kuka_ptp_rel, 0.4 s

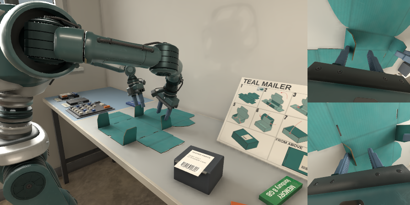R joints 80 24 -103 64 108 -57 -147, 563 -94 72, 1 37 -93, 2 93 37, 50. L joints 78 24 -101 63 107 -58 31, 565 93 72, 1 -37 -93, -1 -93 37, 50. Torso joints 470. Base. Camera -92 -775 422, 63 72 -29, 75 -66 -2

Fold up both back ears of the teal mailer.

R: PTP_REL {A1 -5.43, A2 -3.14, A3 3.58, A4 -5.23, A5 3.30, A6 3.23, A7 -5.66}
R: GRIP(49.4)
L: PTP_REL {A1 -5.29, A2 -3.24, A3 3.70, A4 -5.19, A5 3.06, A6 3.22, A7 -5.49}
L: GRIP(49.8)
SET_torso({t1 -1.2})
